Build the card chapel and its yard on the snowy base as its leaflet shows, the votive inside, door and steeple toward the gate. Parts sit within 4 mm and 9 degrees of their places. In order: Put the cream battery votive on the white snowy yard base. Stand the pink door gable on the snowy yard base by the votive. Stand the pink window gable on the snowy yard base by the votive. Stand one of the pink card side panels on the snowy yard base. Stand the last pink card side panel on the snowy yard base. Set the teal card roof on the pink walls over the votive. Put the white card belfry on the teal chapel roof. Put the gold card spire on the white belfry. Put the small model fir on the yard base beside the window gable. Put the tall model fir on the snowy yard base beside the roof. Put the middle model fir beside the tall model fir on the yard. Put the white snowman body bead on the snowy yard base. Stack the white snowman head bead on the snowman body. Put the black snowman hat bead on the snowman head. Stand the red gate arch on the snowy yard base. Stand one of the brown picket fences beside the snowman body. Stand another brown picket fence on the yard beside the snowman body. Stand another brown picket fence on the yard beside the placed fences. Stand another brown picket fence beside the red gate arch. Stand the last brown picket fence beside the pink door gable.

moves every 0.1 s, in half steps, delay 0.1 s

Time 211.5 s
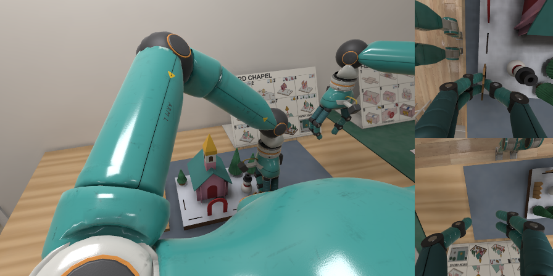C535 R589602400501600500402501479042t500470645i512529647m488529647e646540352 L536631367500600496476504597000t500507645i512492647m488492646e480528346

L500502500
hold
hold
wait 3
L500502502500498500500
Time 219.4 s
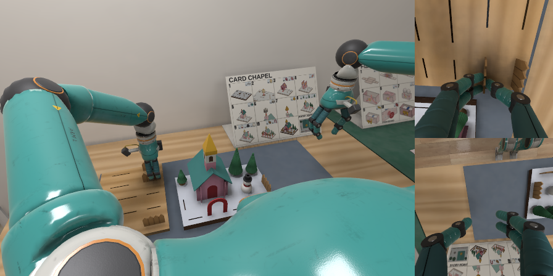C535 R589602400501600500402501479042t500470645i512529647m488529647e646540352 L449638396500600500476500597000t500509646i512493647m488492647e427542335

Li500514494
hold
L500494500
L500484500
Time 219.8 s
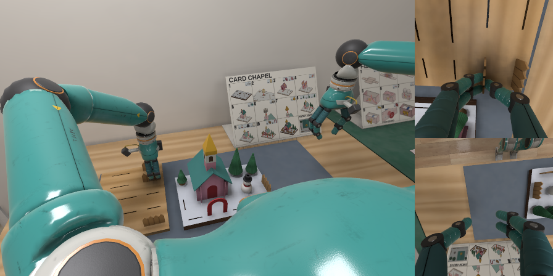C535 R589602400501600500402501479042t500470645i512529647m488529647e646540352 L449638396500600500476500597000t500507645i512493647m488492646e427542335

L501468502
L501454502
L500436500
L500418498
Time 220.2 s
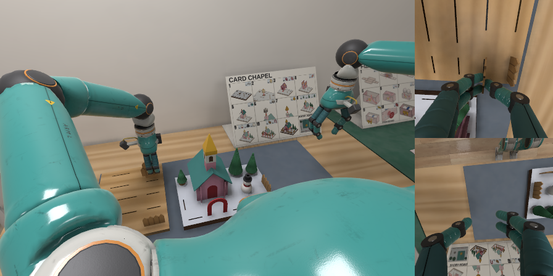C535 R589601400501600500402501479042t500470645i512529647m488529647e646540352 L449630396500600500476500597000t500507645i512493647m488492646e427538334

L505406495
L513404489e503446478
L528416478498502500500e506446477
L541432467
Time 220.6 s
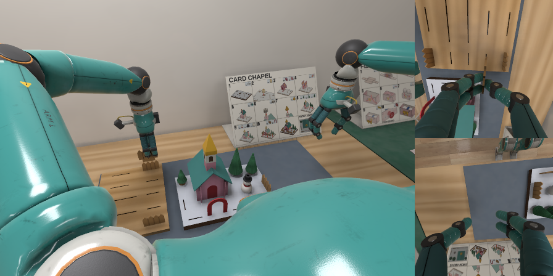C535 R589601400501600500402501479042t500470645i512529647m488529647e646540352 L451609394500600501476499597000t500507645i512493647m488492646e426527329

L554452456
L565466446498498500500
L575482438
L580492435496500499500
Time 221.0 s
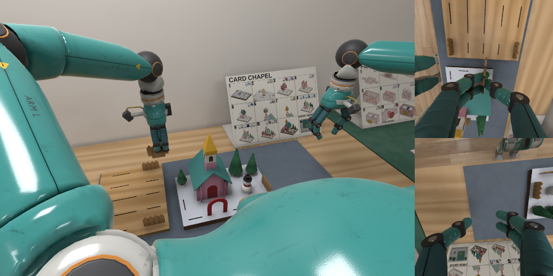C535 R589602400501600500402501479042t500470645i512529647m488529647e646540352 L464600384500600500476500597000t500507645i512493647m488492646e427518324

L580498433
L580500433e529470499
L582500436498500500500
L582502436
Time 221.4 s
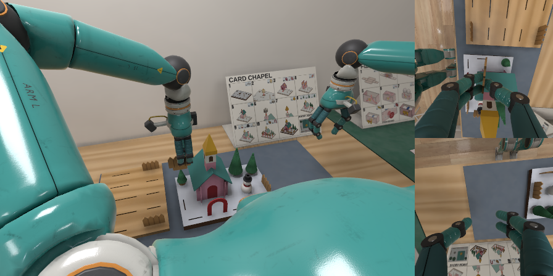C535 R589601400501600500402501479042t500470645i512529647m488529647e646540352 L482599369500600499476501597000t500507645i512493647m488492646e431511323

L583508440496500499500
L585512449
L581522464
L575530481
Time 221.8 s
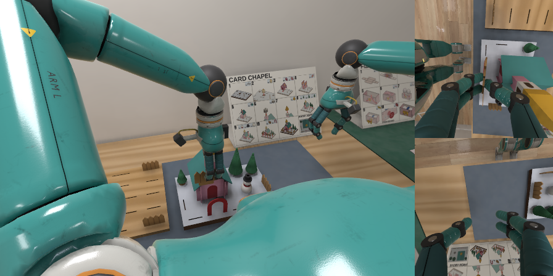C535 R589602400501600500402501479042t500470645i512529647m488529647e646540352 L501602357500600497476503597000t500507645i512493647m488492646e442507326

L567542502499500498500
L561552521t500486493m500511495
L554564532498500500500e563538544
L548574532e561548544
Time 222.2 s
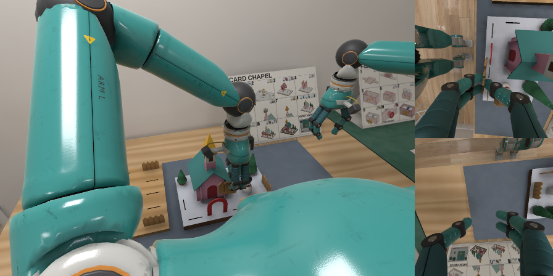C535 R589602400501600500402501479042t500470645i512529647m488529647e646540352 L515612358501600496476504597000t500507645i512493647m488492646e455511335

L537574526
L521568515500500498500
L510554509
L503540503
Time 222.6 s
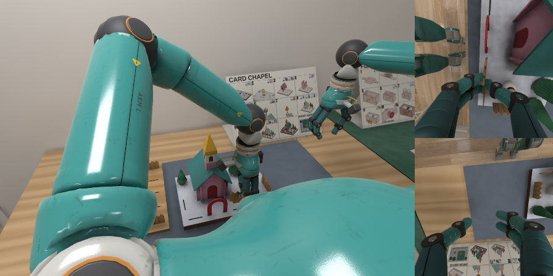C535 R589601400501600500402501479042t500470645i512529647m488529647e646540352 L522627363501600495476505597000t500507645i512493647m488492646e466522343

L502524500
hold
hold
hold
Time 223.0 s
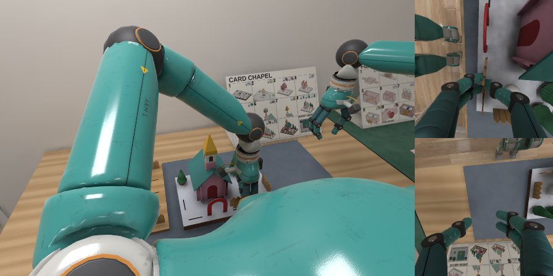C535 R589601400501600500402501479042t500470645i512529647m488529647e646540352 L522632363502600495476505597000t500507645i512493647m488492646e468526345

hold
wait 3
L501504502496494501500
L501506502493490502500
L501508502
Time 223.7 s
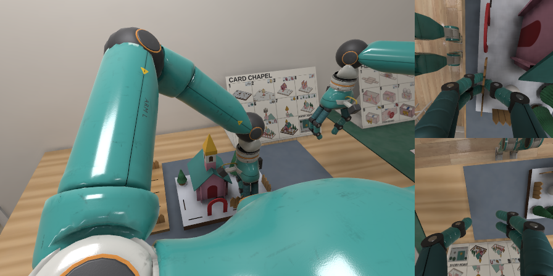C535 R589601400501600500402501479042t500470645i512529647m488529647e646540352 L522632364501600493474507596000t500507645i512493647m488492646e468526345

L500508500
L500508500
L500508500
L500514500
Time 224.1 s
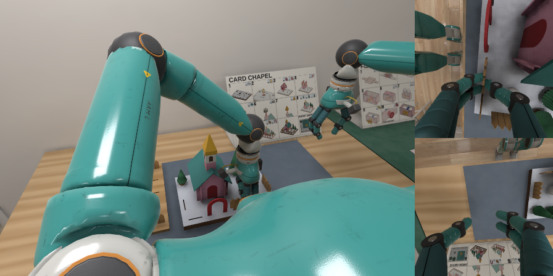C535 R589601400501600500402501479042t500470645i512529647m488529647e646540352 L523634364501600492472507596000t500507645i512493647m488492646e469528346

L500518500
L500512500
hold
L500502500
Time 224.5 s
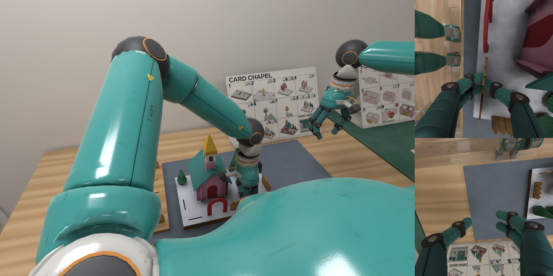C535 R589602400501600500402501479042t500470645i512529647m488529647e646540352 L523636364501600492472508596000t500507645i512493647m488492646e470530347

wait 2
Lt500493497i500507497m500506497
Lt500501500i500501500m500501500
Lt500502500i500498500m500499500
Lt500503500i500497500m500497500
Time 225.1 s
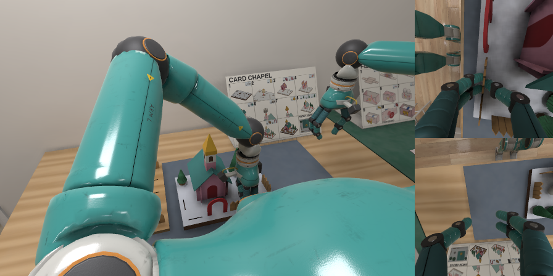C535 R589602400501600500402501479042t500470645i512529647m488529647e646540352 L523637364501600492472507596000t500509645i512493648m488492646e470530347

Lt500503500i500496500m500496500
Lt500507500i500491500m500492500
Li500493499m500494500
Lm500496500
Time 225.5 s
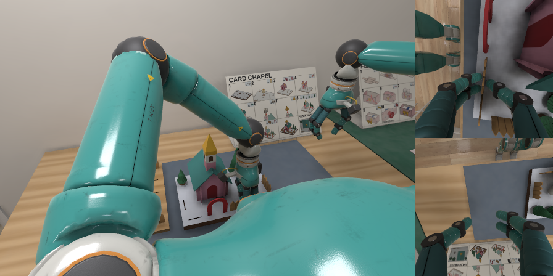C535 R589602400501600500402501479042t500470645i512529647m488529647e646540352 L523637364501600492472507596010t500514646i512487647m488486646e470530347

hold
hold
L500492500
L500478500
L498456501
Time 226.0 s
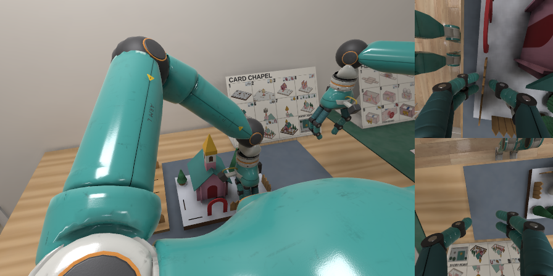C535 R589602400501600500402501479042t500470645i512529647m488529647e646540352 L523636364501600492472507596016t500517646i512484646m488484646e469529347

L496436499
L491428496
L477430492
L462438489
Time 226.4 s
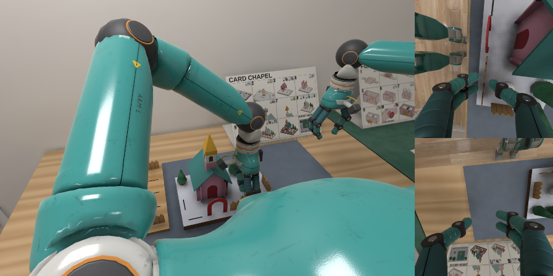C535 R589601400501600500402501479042t500470645i512529647m488529647e646540352 L522624363501600493472507596016t500517645i512484646m488484646e465522343

L445450482500500500500
L430464477
L414478473502502500500
L406488471e425478453
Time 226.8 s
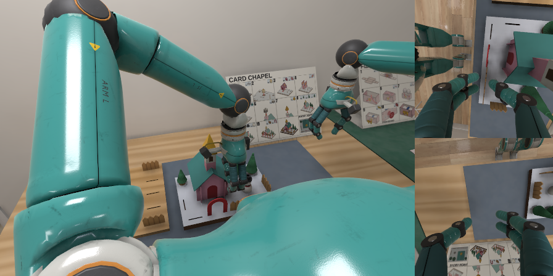C535 R589602400501600500402501479042t500470645i512529647m488529647e646540352 L510612360501600493472507596016t500517645i512484646m488484646e453513336

L403494468e424484448
L403498468501502502500
L402502470
L404502479502500500500
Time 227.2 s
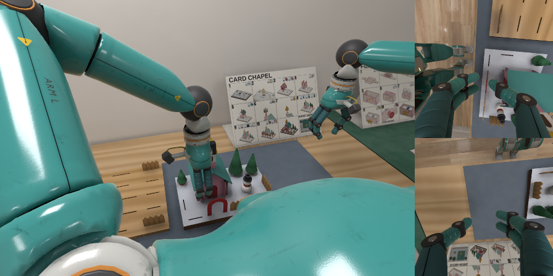C535 R589602400501600500402501479042t500470645i512529647m488529647e646539352 L489611353501600495473505596016t500517645i512484646m488484646e435510324

L405506491502500500500
L411510509
L423514530501502502500e463518474
L434518552e484518498
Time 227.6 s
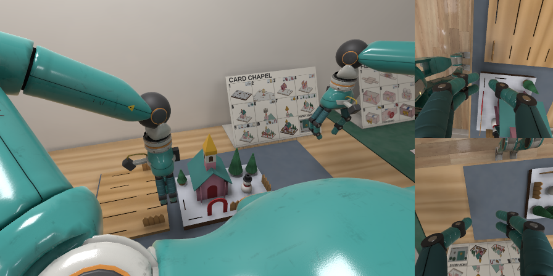C535 R589601399501600500402501479042t500470645i512529647m488529647e646539352 L468612351501600496474504596016t500517645i512484646m488484646e420513312

L445522573502502500500e495528519
L454524586e506530534
L462526589
L467528593504500501500
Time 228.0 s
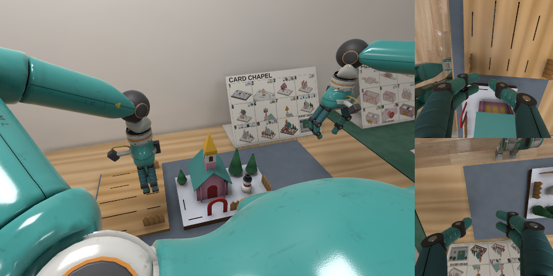C535 R589601400501600501402501479042t500470645i512529647m488529647e646539352 L455616366501600497475503597016t500517645i512484646m488484646e418519315

L468524595506502501500
L467526593
L467526593
L468524589504500501500
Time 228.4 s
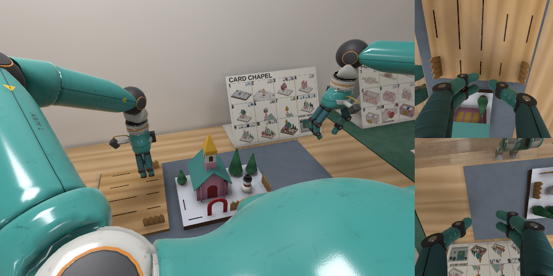C535 R589601400501600500402501479042t500470645i512529647m488529647e646540352 L447622386500600499476501597016t500517645i512484646m488484646e422529326

L471522584
L474522572
L480526557
L487532536
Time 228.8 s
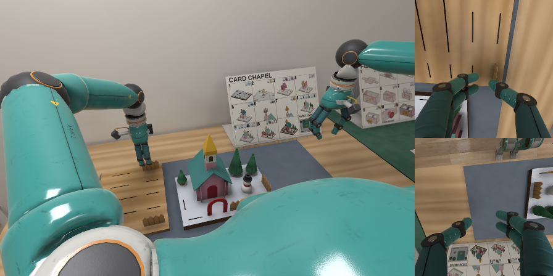C535 R589601400501600500402501479042t500470645i512529647m488529647e646540352 L441627404500600499476501597016t500517645i512484646m488484646e429541336

L494540517502502500500
L499542506
L500534500502500500500
L500522500
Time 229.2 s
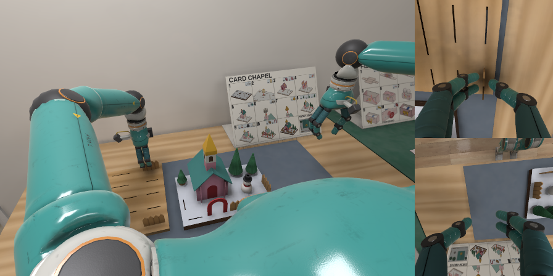C535 R589602400501600500402501479042t500470645i512529647m488529647e646540352 L439635409500600500477500597016t500517645i512484646m488484646e432549340

hold
L500502500
hold
hold
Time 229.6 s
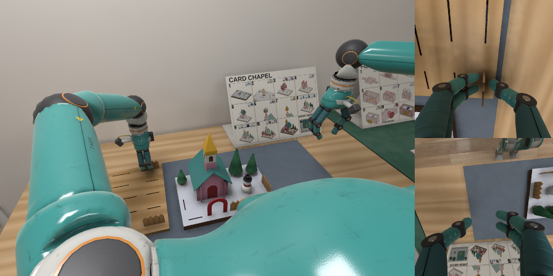C535 R589601400501600500402501479042t500470645i512529647m488529647e646540352 L439638409500600501477499597016t500517645i512484646m488484646e432551340

hold
Lt500495500i500505500m500504500
hold
Lt500495500m500504500
Lt500495500i500505500m500504500
Lt500495500i500505500m500504500
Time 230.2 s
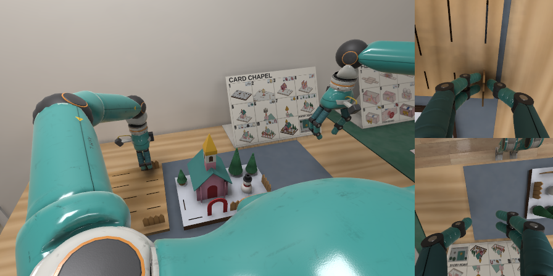C535 R589602400501600500402501479042t500470645i512529647m488529647e646540352 L439638409500600501477499597008t500513646i512488646m488487646e432551340

Lt500495500i500505500m500504500
Lt500495500i500505500m500505500
Lt500500499i500500499m500505500
Lt500496498i500503498m500502499
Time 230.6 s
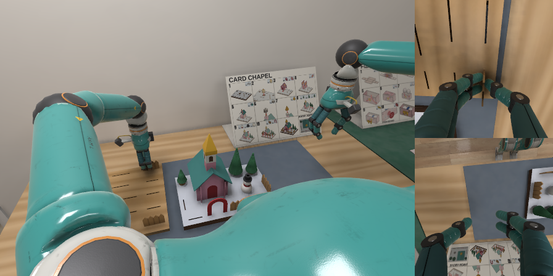C535 R589602400501600500402501479042t500470645i512529647m488529647e646540352 L439638409500600501477499597000t500508646i512491647m488491647e432551340

Lt500490495i500507496m500505497
Lt500484492i500511495m500508495
Lt500484492i500512495m500510495
Lt500486493
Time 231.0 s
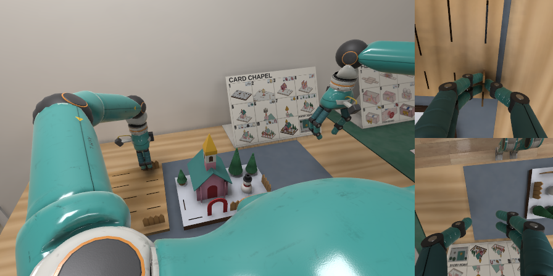C535 R589602400501600500402501479042t500470645i512529647m488529647e646540352 L439638409500600501477499597000t500507645i512492646m488492646e432551340

hold
L500494500
L500484500
L502474499
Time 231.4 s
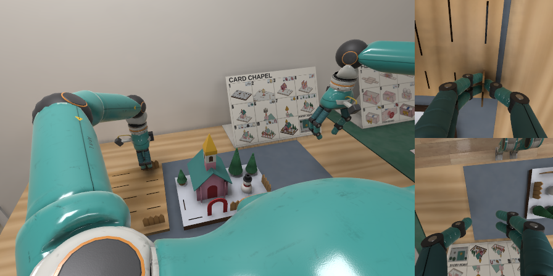C535 R589602400501600500402501479042t500470645i512529647m488529647e646540352 L439637409500600500477499597000t500507645i512492646m488492646e432551340

L504468493e498468493
L510470476e489458485
L522478454
L531488433498500500500
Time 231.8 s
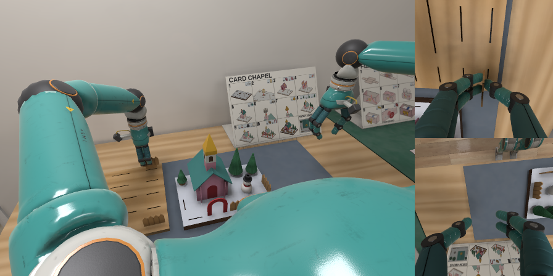C535 R589601400501600500402501479042t500470645i512529647m488529647e646540352 L441631405500600501477499597000t500507645i512492646m488492646e431544338

L541492417
L545492410498500500500
L548494407496500499500
L552496408
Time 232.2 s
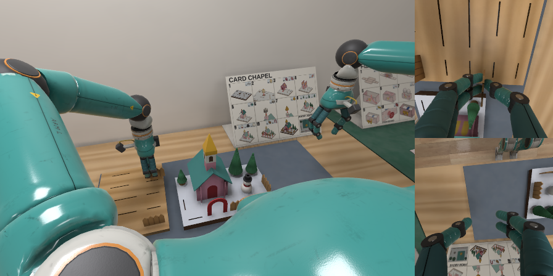C535 R589602400501600500402501479042t500470645i512529647m488529647e646540352 L450629387500600500477500597000t500507645i512492646m488492646e424533330

L557494411496500499500e501460480
L564494417496500499500
L570496425496500499500
L574500432496500499500
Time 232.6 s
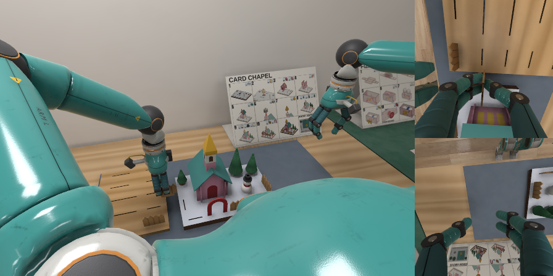C535 R589601400501600500402501479042t500470645i512529647m488529647e646539352 L463628368500600498477502597000t500507645i512492646m488492646e424524325

L578500443496500499500
L571502456
L556506466
L539512477
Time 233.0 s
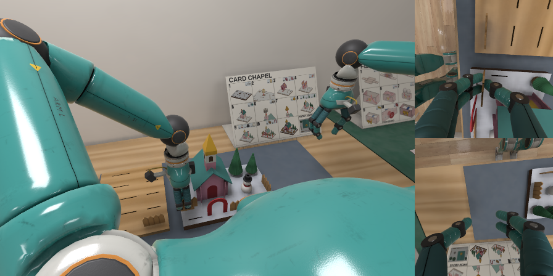C535 R589602400501600500402501479042t500470645i512529647m488529647e646539352 L479629356500600497477503597000t500507645i512492646m488492646e431520329

L521520489499500498500e521502515
L507518496e512506511
L502508499m500511495
hold
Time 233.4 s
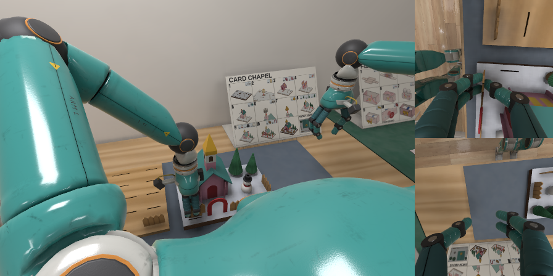C535 R589602400501600500402501479042t500470645i512529647m488529647e646539352 L483632354501600496477504597000t500507645i512492646m488492646e436520332

hold
hold
hold
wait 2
L498504500501498502500
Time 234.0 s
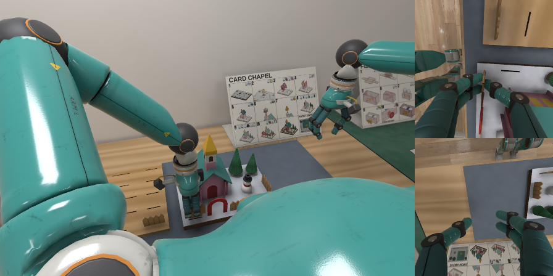C535 R589602400501600500402501479042t500470645i512529647m488529647e646540352 L483632354501600496477504597000t500507645i512492646m488492646e436520332

L498506500501496502500
L500506500
L500506502
L500508502
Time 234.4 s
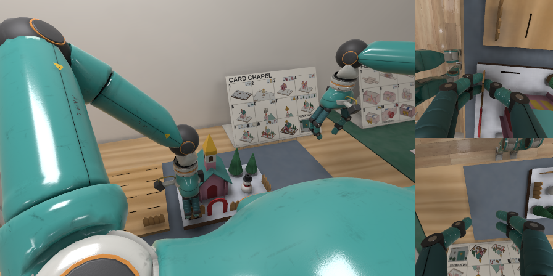C535 R589602400501600500402501479042t500470645i512529647m488529647e646540352 L483633354500600496475503597000t500507645i512492646m488492646e437520333

L500510500
L500514500
L500518500
L500512500
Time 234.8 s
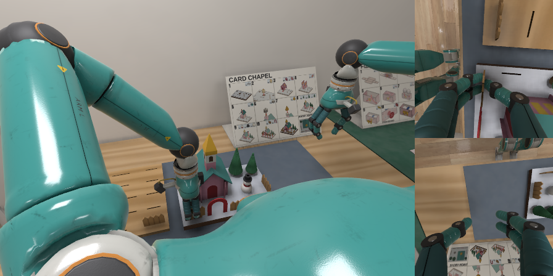C535 R589601400501600500402501479042t500470645i512529647m488529647e646540352 L483635354500600496475504597000t500507645i512492646m488492646e437522334

L500504500
hold
hold
Lt500493497i500506498m500506498
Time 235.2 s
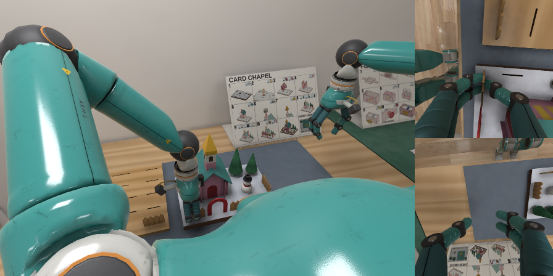C535 R589602400501600500402501479042t500470645i512529647m488529647e646540352 L483637354500600497475503597000t500507645i512492646m488492646e438523335

Lt500499500i500501500m500501500
Lt500502500i500498500m500498500
Lt500503500i500497500m500497500
Lt500504500i500496500m500496500
Lt500508500i500494500m500493500
Lm500496500
Lm500497500
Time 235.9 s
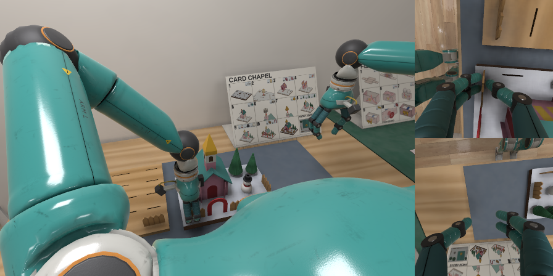C535 R589602400501600500402501479042t500470645i512529647m488529647e646540352 L483637354500600497475503597007t500512645i512488646m488487646e438523335

hold
hold
L500492500
L500478500
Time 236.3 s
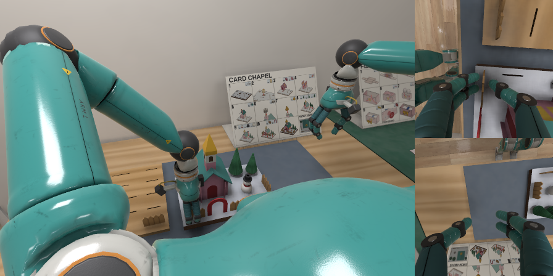C535 R589602400501600500402501479042t500470645i512529647m488529647e646540352 L483637354500600496475504597015t500517645i512484646m488484646e438523335

L500464500500504502500
L498456501501514504500
L491460504501530506500
L482474506500550508500
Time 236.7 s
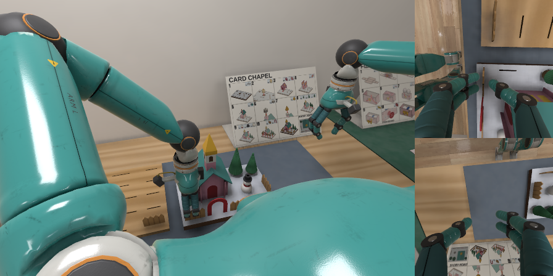C535 R589601400501600500402501479042t500470645i512529647m488529647e646540352 L482629354498600497482502598015t500517645i512484646m488484646e437519332

L475486508501564511500
L473494510503568513500e501492496
L473498510503570511500e503494497
L475500508505570512500e498492493
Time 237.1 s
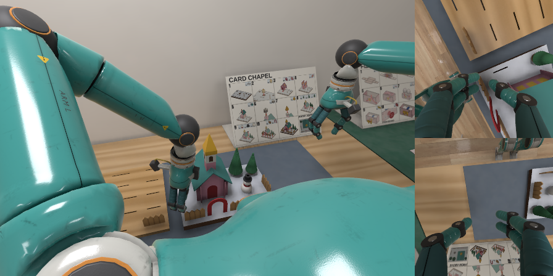C535 R589602400501600500402501479042t500470645i512529647m488529647e646540352 L477626356489599502530502595015t500517645i512484646m488484646e436517330

L476500506508570510500e494492490
L476500504508568510500e485494486
L477502503508568508500e460512480
L477498503511570507500e453514472
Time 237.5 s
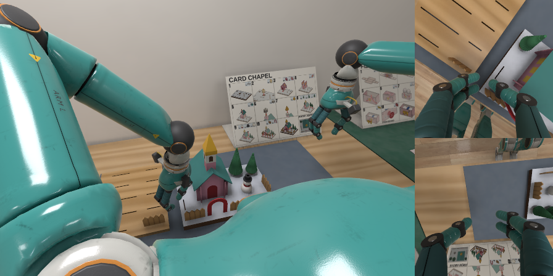C535 R589601400501600500402501479042t500470645i512529647m488529647e646540352 L471626358485598514574502567015t500517645i512484646m488484646e434516328

L474502498511570505500e445522466
L476502498511568505500e432524457
L476502498512568503500e427534447
L474500496512570501500e433530436
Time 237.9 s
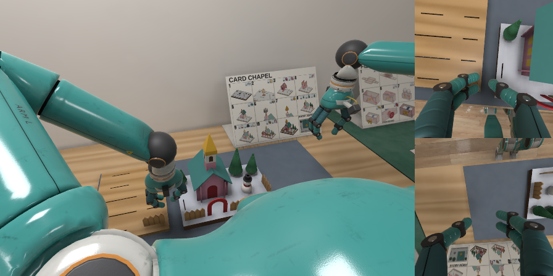C535 R589602400501600500402501479042t500470645i512529647m488529647e646540352 L466626358492595529598502520015t500517645i512484646m488484646e421520320

L475502492511570499500e430532423
L475500492511570497500e433536413
L474502489511566497500e450526420
L476502490509564496500
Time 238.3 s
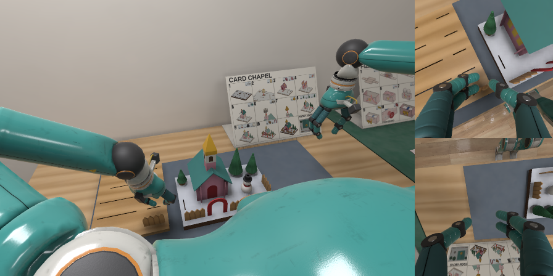C535 R589602400501600500402501479042t500470645i512529647m488529647e646539352 L461626356511593536595501468015t500517645i512484646m488484646e406527304

L480500491507560496500
L482502489505552495500
L483502492505546495500e484508463
L483500492505546495500e480522462
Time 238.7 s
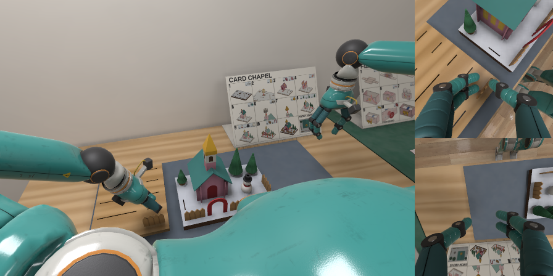C535 R589602400501600500402501479042t500470645i512529647m488529647e646539352 L457626354528590533574501432015t500517645i512484646m488484646e401528292

L482504489505546495500e481530467
Re502504499 L482504489504546493500e484534473
L484504490504546493500e486536480
L485508492504546493500e490530491
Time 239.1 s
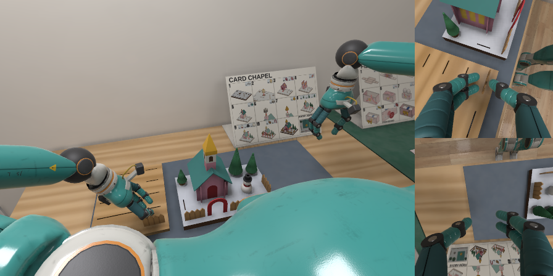C535 R589601400501600501402501479042t500470645i512529647m488529647e646540352 L453627352542588524547501412015t500517645i512484646m488484646e397534285

L490522491501542494500
L494510499501526496500
L499506498500510498500
hold
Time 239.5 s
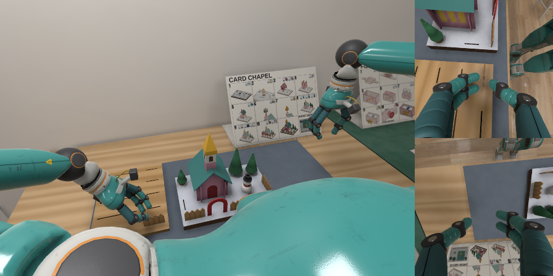C535 R589602400501600500402501479042t500470645i512529647m488529647e646540352 L451630350550586513525501403015t500517645i512484646m488484646e396539285

hold
hold
hold
L500508500
L499514498500502502500
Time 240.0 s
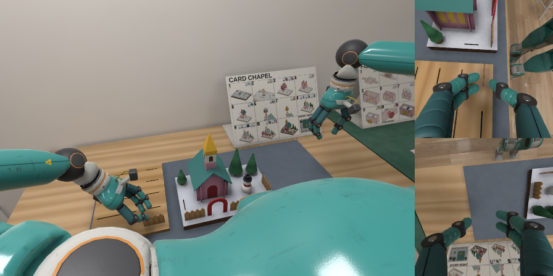C535 R589602400501600500402501479042t500470645i512529647m488529647e646540352 L451629350550586514524501403015t500517645i512484646m488484646e396540285

L499516498
L500518500
L500524500
L500528500
